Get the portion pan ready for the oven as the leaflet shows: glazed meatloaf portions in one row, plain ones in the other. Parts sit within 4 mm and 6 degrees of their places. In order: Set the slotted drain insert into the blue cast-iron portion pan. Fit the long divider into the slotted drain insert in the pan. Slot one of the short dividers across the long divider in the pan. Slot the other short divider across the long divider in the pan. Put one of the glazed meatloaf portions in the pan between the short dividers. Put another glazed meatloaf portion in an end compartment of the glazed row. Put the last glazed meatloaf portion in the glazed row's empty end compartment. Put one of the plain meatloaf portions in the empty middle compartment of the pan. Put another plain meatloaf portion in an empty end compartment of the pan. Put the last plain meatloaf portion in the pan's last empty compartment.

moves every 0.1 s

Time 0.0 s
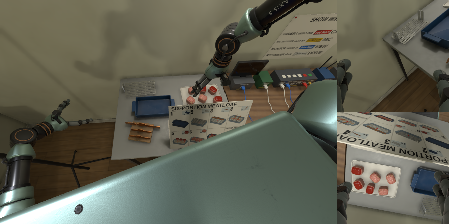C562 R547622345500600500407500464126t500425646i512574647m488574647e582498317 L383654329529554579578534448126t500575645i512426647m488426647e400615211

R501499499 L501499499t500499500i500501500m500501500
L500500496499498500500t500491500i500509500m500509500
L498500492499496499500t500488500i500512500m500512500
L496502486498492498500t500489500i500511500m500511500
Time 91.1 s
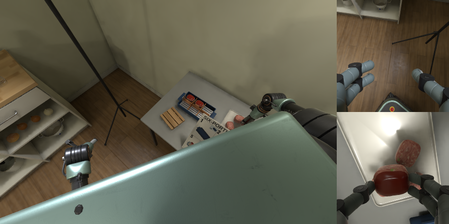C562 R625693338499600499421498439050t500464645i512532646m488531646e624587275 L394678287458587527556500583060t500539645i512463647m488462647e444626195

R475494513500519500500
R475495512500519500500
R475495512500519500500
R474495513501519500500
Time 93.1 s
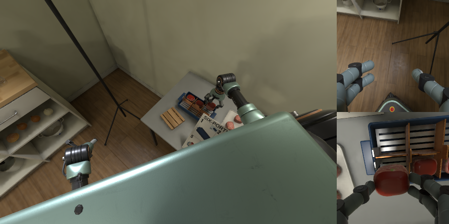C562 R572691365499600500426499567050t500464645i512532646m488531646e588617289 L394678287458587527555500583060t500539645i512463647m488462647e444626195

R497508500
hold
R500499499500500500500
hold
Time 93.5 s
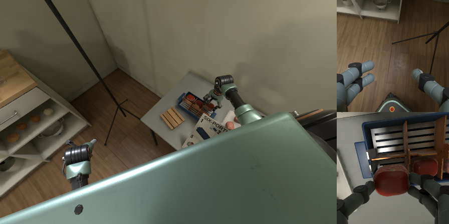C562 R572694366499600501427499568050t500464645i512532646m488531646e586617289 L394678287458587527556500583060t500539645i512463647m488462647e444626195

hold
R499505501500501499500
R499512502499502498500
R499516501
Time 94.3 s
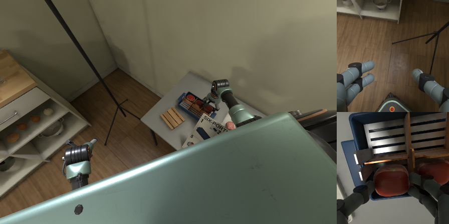C562 R572704366501600500428501570050t500464645i512532646m488531646e580618292 L394678286458587527556500583060t500539645i512463647m488462647e444626195

hold
hold
hold
R500498498t500502500i500498500m500499500
R500496498t500499500i500499500m500499500
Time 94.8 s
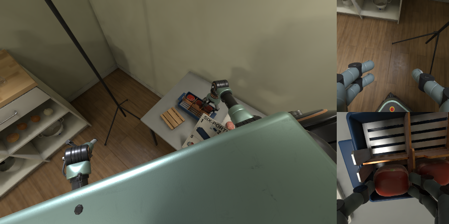C562 R571704366501600500428501570050t500464645i512532647m488531646e580618292 L394678286458587527556500583060t500539645i512463647m488462647e444626195

R500490499t500498500i500502500m500502500
R500485499t500498500i500502500m500502500
R500484499i500502500m500502500
R500486499t500501500i500503500m500504500
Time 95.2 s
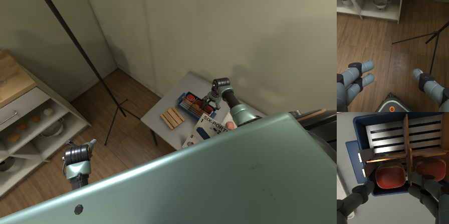C562 R571699367501600500428501570054t500462646i512534647m488532646e582618291 L394678287458587527556500583060t500539645i512463647m488462647e444626195

R500491499i500502500
hold
hold
hold
R501502499500498500500t500501500i500499500m500499500
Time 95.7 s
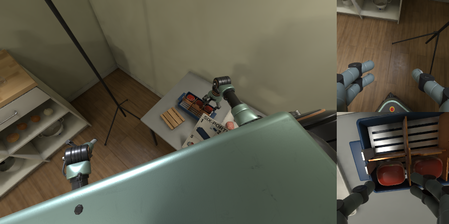C562 R572697367501600500428501570056t500463646i512535647m488535646e583618291 L394678287458587527556500583060t500539645i512463647m488462647e444626195

R502505498500496501500t500505500i500497500m500497500
R503508497500495501500t500503500
R503511497500495500500m500498500
R501511498500496500500t500505499i500496499m500496499
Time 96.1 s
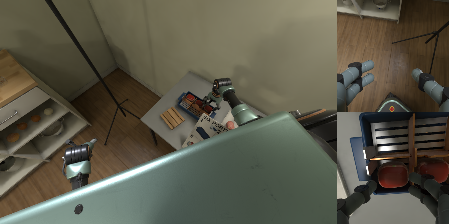C562 R573700366500600500424500565050t500466646i512533647m488533646e582618291 L394678287458587527556500583060t500539645i512463647m488462647e444626195

R500509499t500502500i500499500m500499500
R500505499t500505500i500497500m500497500
Rt500499500i500500501m500500501
R500499499t500499500
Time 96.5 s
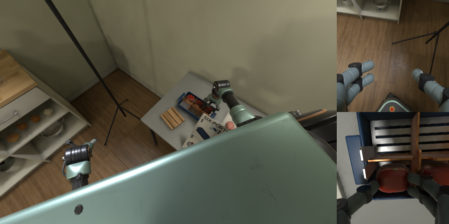C562 R573704366500600499423500563045t500469645i512531647m488531647e581618292 L394678287458587527556500583060t500539645i512463647m488462647e444626195

hold
Rt500504500i500495500m500496500
Rt500508501m500495500
Rt500505500i500494499m500494499
Rt500502500i500500499m500494500
Rt500503499i500497499m500498499
Rt500507498i500495499m500496499
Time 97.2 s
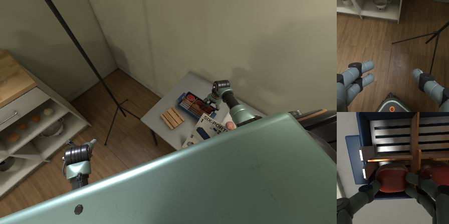C562 R573704366500600500423500563039t500472646i512528647m488528647e581618292 L394678287458587527556500583060t500539645i512463647m488462647e444626195

Rt500508498i500494499m500495498
Rt500506498i500495499
hold
Rt500505499m500496499
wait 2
R498499500
R497499501
R497499501
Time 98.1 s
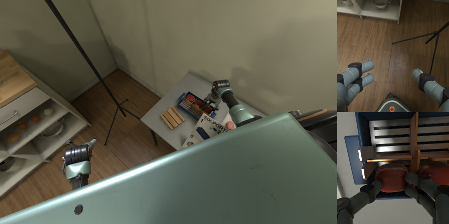C562 R572704367500600500423500564034t500475645i512526646m488526646e580618293 L394678287458587527556500583060t500539645i512463647m488462647e444626195

R498500499t500505499m500497500
Ri500497500
hold
Rt500503499
Rt500501500i500499500m500499500
Rt500499500i500501500m500501500
Rt500497500i500503500m500503500
Rt500496500i500505500m500504500
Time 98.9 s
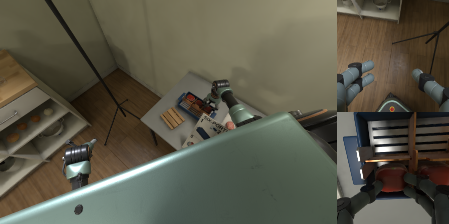C562 R572704367500600500423500564033t500475645i512526646m488525646e580618293 L394678287458587527556500583060t500539645i512463647m488462647e444626195

Rm500504500
Rt500497500i500501500m500502500
hold
R500498499t500498501
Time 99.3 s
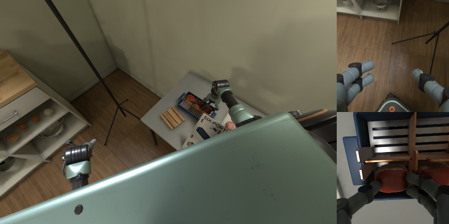C562 R572704366500600499423500563039t500472645i512529646m488529646e580618292 L394678287458587527556500583060t500539645i512463647m488462647e444626195

R500491499
R500484499
R501482499t500499500
R501483499i500501500
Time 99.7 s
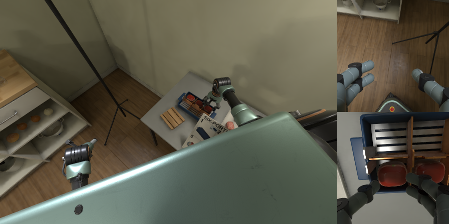C562 R572698366500600500423500564041t500471646i512529646m488529646e583618291 L394678287458587527556500583060t500539645i512463647m488462647e444626195

R500490499t500499500m500501500
Rt500499500
hold
hold
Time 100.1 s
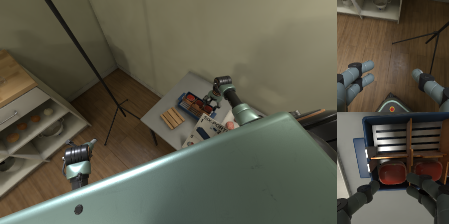C562 R572697366500600500423500564042t500470646i512529646m488529646e584618291 L394678287458587527556500583060t500539645i512463647m488462647e444626195

R504490498500501500500t500498500i500502500m500502500
R511483498500503500500
R524484497501507500500
R535487495501510500500
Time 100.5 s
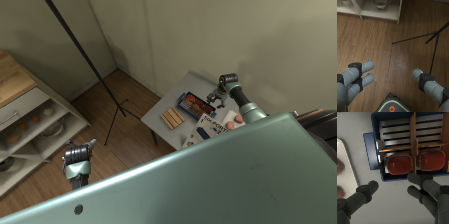C562 R579691366500600500428500569046t500468646i512531646m488531646e590615289 L394678287459587528556500583060t500539645i512463647m488462647e445626195

R532490495500508501500
R522492497500506501500
R510496498
R502498499
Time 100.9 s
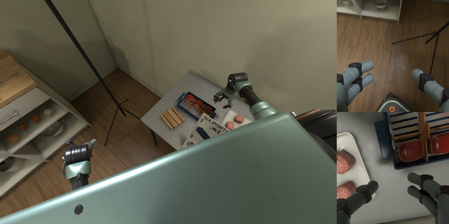C562 R587689365499600500433499574046t500468646i512531646m488531646e598611288 L394678287458587527556500583060t500539645i512463647m488462647e444626195

hold
hold
B500500501
B499502510
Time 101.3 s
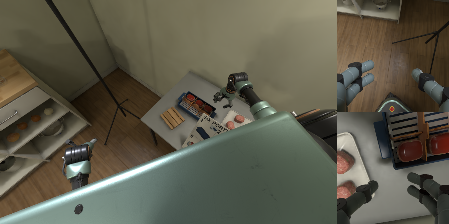C562 R587689365499600500433500574046t500468646i512531646m488531646e598611288 L394678287458587527556500583060t500539645i512463647m488462647e444626195

B498505527
B496508544
B495510554
B495511559
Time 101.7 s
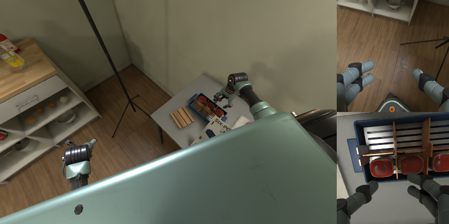C562 R587689365499600500433499574046t500468646i512531646m488531646e597611288 L394678286458587527555500583060t500539645i512463647m488462647e443626195

B495511557
B496509545
B497505530
hold
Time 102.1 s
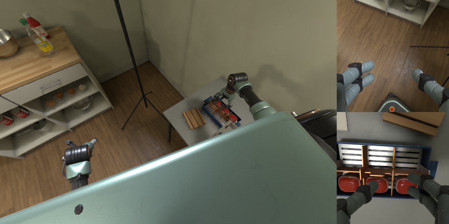C562 R588688365500600500433500574046t500468646i512531646m488531646e599611289 L395678287459587528556500583060t500539645i512463647m488462647e445626196

hold
hold
hold
hold
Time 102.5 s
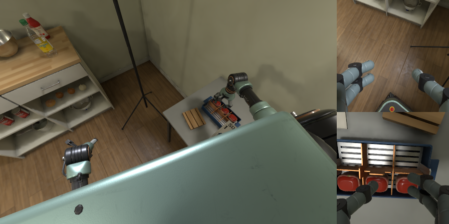C562 R587689365499600500433499574046t500468646i512531646m488531646e597611288 L394678287458587527556500583060t500539645i512463647m488462647e444626195

hold
hold
hold
hold
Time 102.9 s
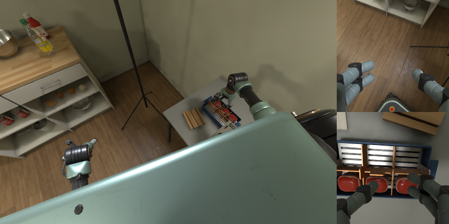C562 R587689365499600500433499574046t500468646i512531646m488531646e598611289 L394678287458587528556500583060t500539645i512463647m488462647e444626195

R507501499500502500500
R515502499500504500500
R524503498500507500500
R530504496500509500500
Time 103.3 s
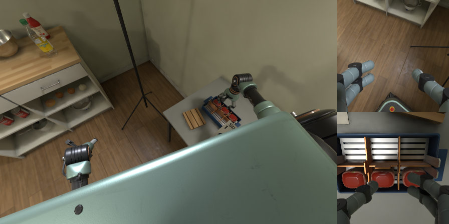C562 R595690365499600500439500579046t500468646i512531646m488531646e600609289 L394678287458587527556500583060t500539645i512463647m488462647e444626195

R527509495500508500500
R520514496500506499500
R509514498
R502512499
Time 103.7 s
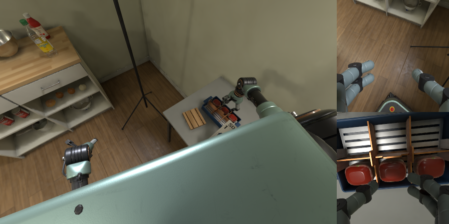C562 R602697364500600500445500583046t500468646i512531646m488531646e600608290 L394678287458587527556500583060t500539645i512463647m488462647e444626195

R499506498
hold
hold
R500499499
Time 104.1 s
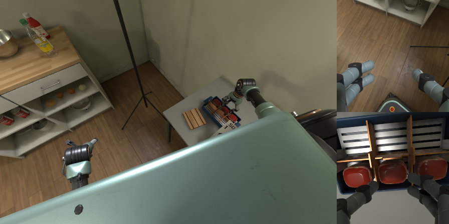C562 R602698364500600500445500583046t500468646i512531646m488531646e599609290 L394678287458587527556500583060t500539645i512463647m488462647e444626195

hold
R499500499
R499505499
R499512498500500501500
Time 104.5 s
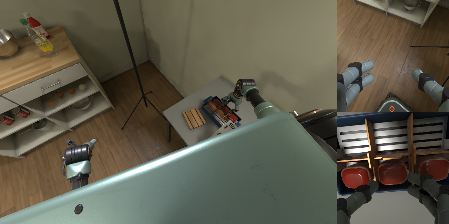C562 R602700364500600500445500583046t500468646i512531646m488531646e599609291 L394678287458587527556500583060t500539645i512463647m488462647e444626195

R499514498
R499511499
R500505499
R500501499
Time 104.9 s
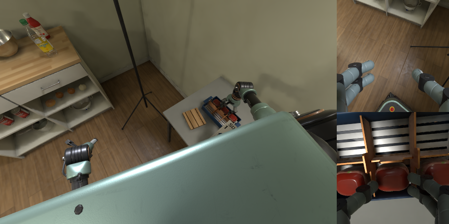C562 R602704364499600500445500583046t500468646i512531646m488531646e595611293 L394678287458587527556500583060t500539645i512463647m488462647e444626195

hold
R499499499
Rt500504500i500496500m500496500
Rt500505500i500490500m500490500
Rt500505500m500494500
Rt500501500i500501500m500495500
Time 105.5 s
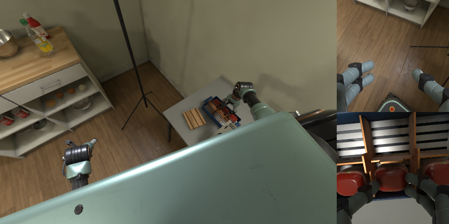C562 R602704364499600500445500583039t500470646i512527647m488526647e595611293 L394678287458587527556500583060t500539645i512463647m488462647e444626195

Rt500504499i500499499m500499499
Rt500507498i500497499m500497499
hold
Rt500506499i500496499m500496499
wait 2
R499499501t500505499i500495499
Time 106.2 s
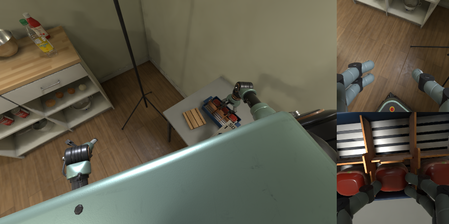C562 R602704364499600500445500583036t500473645i512527646m488526647e595611293 L394678287458587527556500583060t500539645i512463647m488462647e444626195

R498499502m500495499
R498499502
R499499501501500500500
Rm500496499
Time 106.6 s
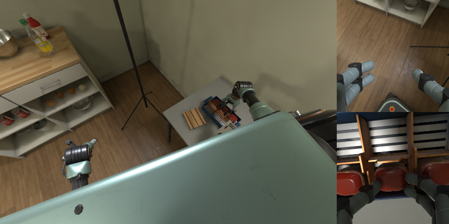C562 R602704365500600500445500583036t500473645i512527646m488526647e594611294 L394678287458587527556500583060t500539645i512463647m488462647e444626195

hold
Rt500504499i500497499m500497499
Rt500501500i500499500m500499500
Rt500499500i500501500m500501500
Rt500498500i500502500m500502500
Rt500497500i500503500m500503500
Ri500502500
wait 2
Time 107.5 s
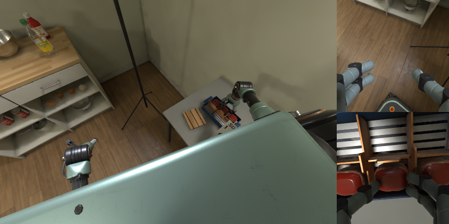C562 R602704365499600500445500583042t500470645i512529647m488529647e594611294 L394678287458587527556500583060t500539645i512463647m488462647e444626195

R500497499t500499500
R500491498
R499484498
R499482499
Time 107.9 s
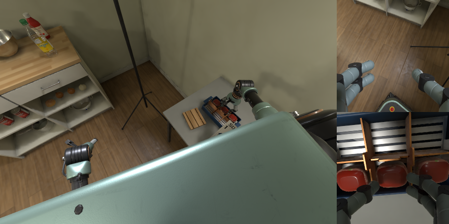C562 R602700365500600500445500583042t500470645i512529647m488529647e597610292 L394678287458587527556500583060t500539645i512463647m488462647e444626195

R500483499m500501500
R500490499
hold
hold
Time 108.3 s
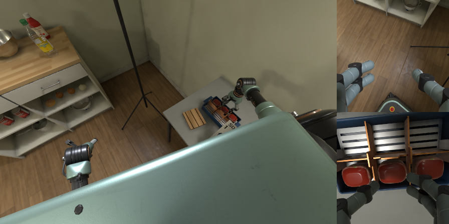C562 R602697365499600500445500583043t500470645i512529647m488529647e599609291 L394678287458587527556500583060t500539645i512463647m488462647e444626195

hold
hold
R500495499t500491500i500509500m500508500
R500493499t500483500i500517500m500517500
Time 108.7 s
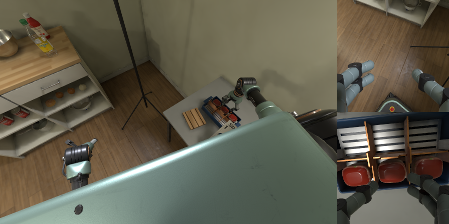C562 R602696365500600500445500583051t500465645i512533647m488533647e600609291 L394678287458587527556500583060t500539645i512463647m488462647e444626195

Rt500480500i500520500m500520500
R499498498
hold
hold
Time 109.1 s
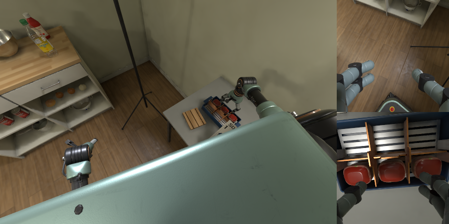C562 R602695365499600500445499583084t500449645i512550647m488550647e600608290 L394678287458587527556500583060t500539645i512463647m488462647e444626195

B501500499
B505499490
B513496473
B521493456
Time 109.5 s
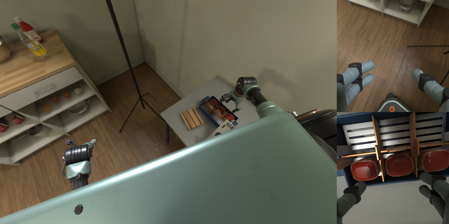C562 R602695366500600501445499583085t500448645i512551647m488550647e600609293 L394678288459587528556500583060t500539645i512463647m488462647e445626195

B526491445
B528491441
B527492444
B522493453
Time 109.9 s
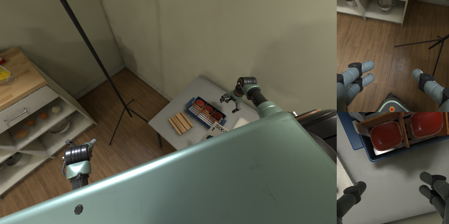C563 R602696364499600500445500583085t500448645i512551647m488550647e599608289 L394678286458587527555501583060t500539645i512463647m488462647e445626191

B515495468
B506498486
hold
hold
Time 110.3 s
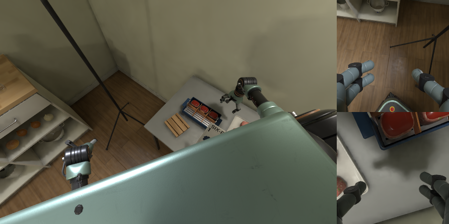C562 R602695364499600500445499583085t500448645i512551647m488550647e601608290 L394677286458587527555500583060t500539645i512463647m488462647e444626195

hold
hold
hold
hold
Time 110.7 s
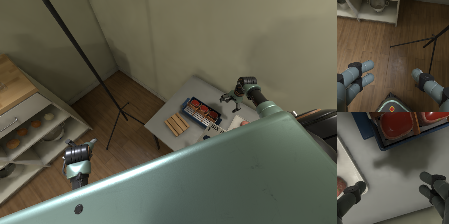C562 R602695365499600500445500583085t500448645i512551647m488550647e600608290 L394678287458587527556500583060t500539645i512463647m488462647e444626195

hold
hold
hold
R506499492500496500500
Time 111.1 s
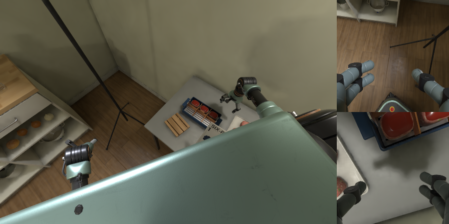C562 R602695365499600500444499583085t500448645i512551647m488550647e600608290 L394678287458587528555500583060t500539645i512463647m488462647e444626195

R514499486500492500500
R522499478501488500500
R529499472501484501500
R533498468500482501500
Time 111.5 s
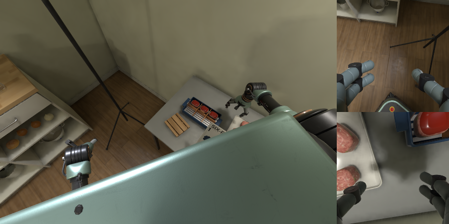C562 R613695355499600501429499570085t500448645i512551647m488550647e610604283 L394678287458587527556500583060t500539645i512463647m488462647e444626195

R533496468500481500500
R532494467500481500500
R531494468500481500500
R529497470500483500500
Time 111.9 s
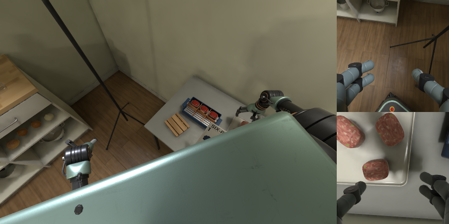C562 R625694343499600500413499550085t500448645i512551647m488550647e622592276 L394678287458587528556500583060t500539645i512463647m488462647e444626195

R526501473500485500500
R516508483500491500500
R506514493
R499510498
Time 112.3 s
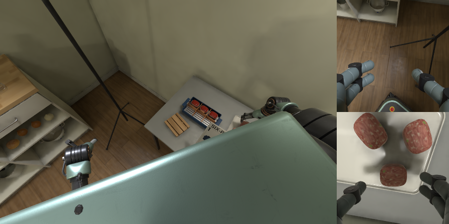C562 R633698336498600500407498537085t500448645i512551647m488550647e623590274 L394677287458587528556500583060t500539645i512463647m488462647e444626196

hold
R499499499
hold
R499500499t500506500i500496500m500496500
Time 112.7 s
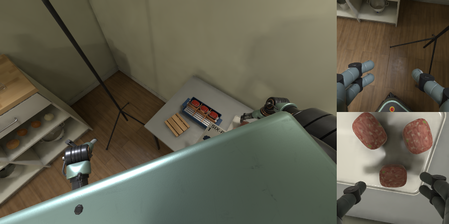C562 R633699335499600500407499537085t500448645i512551647m488550647e623591274 L394678287458587527556500583060t500539645i512463647m488462647e444626195

R499505499t500514500i500488500m500488500
R500511499501500499500i500488500
R500515500t500508500i500488500m500488500
R500517500t500503500i500488500m500488500
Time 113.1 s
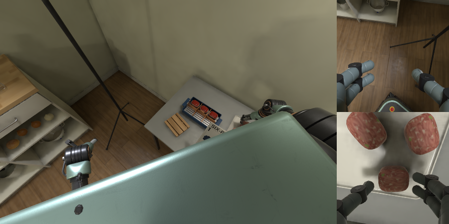C562 R633704336499600501407499537059t500461645i512537647m488538647e619596274 L394678287458587527556500583060t500539645i512463647m488462647e444626195

R499516499t500504500i500495500m500495500
R499512499t500504500i500495500m500495500
R500505499t500505500i500497500m500499500
Rt500501500i500499500
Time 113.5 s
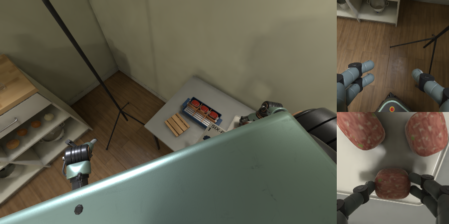C562 R633708336499600501407499537052t500464646i512533647m488534647e615601276 L394678287458587527556500583060t500539645i512463647m488462647e444626196

Rt500504499i500497499m500496499
Rm500495499
Rt500504499i500496499
hold
Ri500497500
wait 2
R500489499
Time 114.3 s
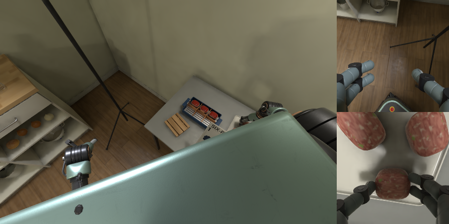C562 R633708336499600501407499537051t500465645i512532647m488533646e615601276 L394678287458587527556500583060t500539645i512463647m488462647e444626195

R499478500
R491468503500503500500
R482462506500508501500
R474461509500512501500
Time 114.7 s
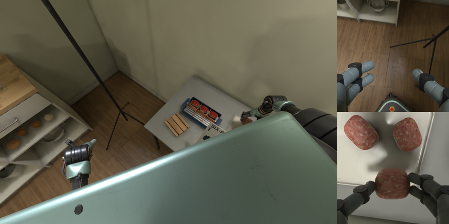C562 R630696337499600501409499542050t500465645i512531647m488533646e623589274 L394677287458587527556500583060t500539645i512463647m488462647e444626195

R470464511500514500500
R474471508499512500500
R483480505500508501500
R492490502500504501500
